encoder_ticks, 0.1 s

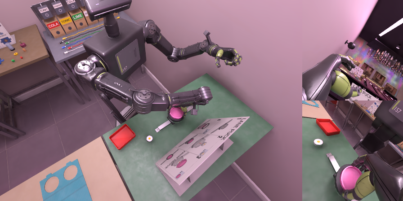R joints 86 -5 -101 51 114 -111 -135, 444 -11 89, 3 -12 -99, -97 -26 1, 73, tips 15 5 125, 21 91 125, 4 94 125, -13 90 121, -27 89 109. L joints 21 30 7 111 82 -35 34, 546 224 350, 40 -92 0, -83 -36 -43, 54, tips 15 -12 124, 24 -81 125, 7 -82 125, -10 -40 67, -21 -39 60. Torso joints 462. Base. Camera 627 -401 870, -38 39 -83, 78 63 -6
3029,1993,894,2626,3345,779,509,73,15,5,125,21,91,125,4,94,125,-13,90,121,-27,89,109,2283,2388,2124,3309,2979,1652,2439,54,15,-12,124,24,-81,125,7,-82,125,-10,-40,67,-21,-39,60,462,0,0,2048

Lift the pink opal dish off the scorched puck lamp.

3031,1988,894,2623,3338,768,489,58,15,28,123,20,78,125,4,88,125,-13,86,122,-27,89,110,2283,2385,2124,3307,2986,1654,2427,55,15,-12,124,24,-82,125,7,-82,125,-10,-40,66,-21,-39,59,462,0,0,2048
